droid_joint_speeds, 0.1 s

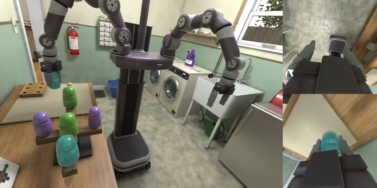R joints 86 27 39 90 -1 23 -143, 85 -563 1000, -1 0 -100, 84 -54 0, 56. L joints 8 36 32 71 0 41 -8, 515 250 1039, 0 0 -100, 0 -100 0, 94. Torso joints 864. Base. Camera 896 -428 1351, -79 42 -45, 40 91 15

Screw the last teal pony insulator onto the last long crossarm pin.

[-0.58, -0.46, -0.19, 0.24, -0.25, 0.44, -0.15, 0.51, 0.00, 0.00, 0.00, 0.00, 0.00, 0.00, 0.00, 0.00, 0.000, 0.000, 0.000, 0.00]
